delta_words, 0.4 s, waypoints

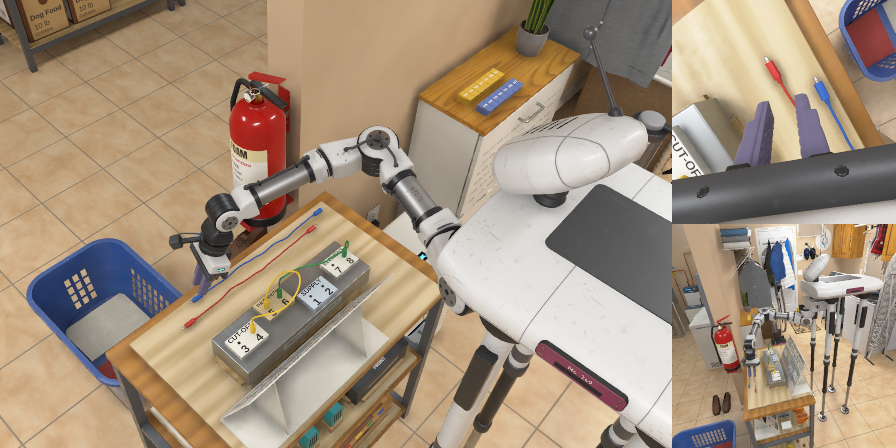R -239 1245 893, -29 94 -18, -49 2 87, 22. Base. Camera 2175, 5 75 66, 100 -6 0

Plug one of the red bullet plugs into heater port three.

R left 14 down 62 near 16 tipnear 3 ccw 19 tipleft 4 B500500500
